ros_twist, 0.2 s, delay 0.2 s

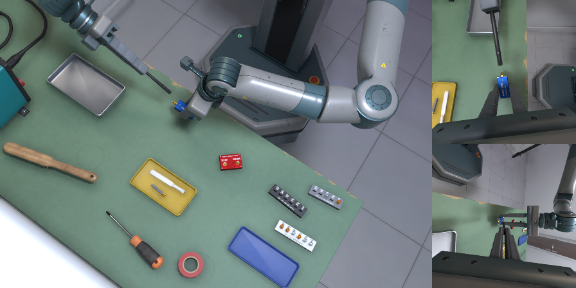R 643 -121 165, -14 77 -62, 8 63 77, 6. L 622 8 51, 6 -35 -93, -98 -18 1, 27. Camera 1090 346 1156, -36 -18 -92, -56 82 6

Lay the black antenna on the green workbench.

right_twist: {linear: {x: 0.001, y: -0.002, z: -0.005}, angular: {x: -0.26, y: 1.55, z: -1.23}}
right_gripper: {position: 0.000}
left_twist: {linear: {x: 0.000, y: 0.001, z: -0.029}, angular: {x: 0.45, y: 0.08, z: 0.04}}
left_gripper: {position: 0.000}
